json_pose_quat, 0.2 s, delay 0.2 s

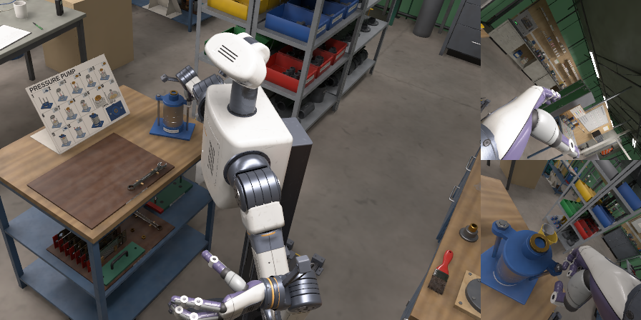R 7 -728 172, -8 3 -100, -42 -91 0, 13, tips 18 27 106, 17 68 107, 6 44 74, -10 41 66, -21 39 59. L 290 476 593, 74 -65 16, -66 -75 2, 96, tips 15 12 123, 21 -106 124, 4 -106 125, -13 -107 122, -28 -104 102. Base. Camera 437 986 1324, -29 -72 -63, -95 29 11
{"right": {"position": [0.007, -0.728, 0.172], "rotation": [0.008, -0.976, 0.214, 0.042], "gripper": 0.013, "thumb": [0.018, 0.027, 0.106], "index": [0.017, 0.068, 0.107], "middle": [0.006, 0.044, 0.074], "ring": [-0.010, 0.041, 0.066], "little": [-0.021, 0.039, 0.059]}, "left": {"position": [0.290, 0.476, 0.593], "rotation": [0.276, 0.611, -0.221, 0.708], "gripper": 0.096, "thumb": [0.015, 0.012, 0.123], "index": [0.021, -0.106, 0.124], "middle": [0.004, -0.106, 0.125], "ring": [-0.013, -0.107, 0.122], "little": [-0.028, -0.104, 0.102]}, "base": [0.000, 0.000, 0.000]}

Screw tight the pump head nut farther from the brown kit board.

{"right": {"position": [0.012, -0.745, 0.171], "rotation": [0.010, -0.976, 0.214, 0.043], "gripper": 0.011, "index": [0.018, 0.065, 0.107], "little": [-0.022, 0.039, 0.060]}, "left": {"position": [0.291, 0.477, 0.592], "rotation": [0.277, 0.611, -0.221, 0.708]}}
